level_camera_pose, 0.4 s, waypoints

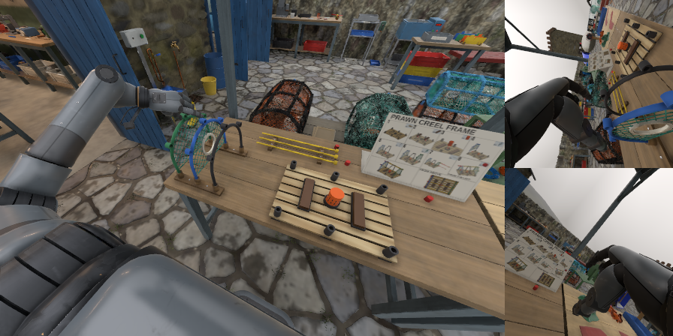R 635 327 39, 40 74 53, 44 -67 60, 52, tips 16 0 124, 28 92 125, 6 44 75, -13 40 66. L -234 329 571, 35 71 61, -94 28 20, 57, tips 17 5 124, 28 -92 125, 6 -44 75, -13 -40 67. Base. Camera 659, 0 74 67, 100 0 0
R659582260540574553544433560052t500500500i500500500m500500500r500500500 L441582393535571561406528520057t500500500i500500500m500500500r500500500 B500500500

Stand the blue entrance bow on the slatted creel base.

Rm500500499 L446591401534570562406528519036t500484500i499510500
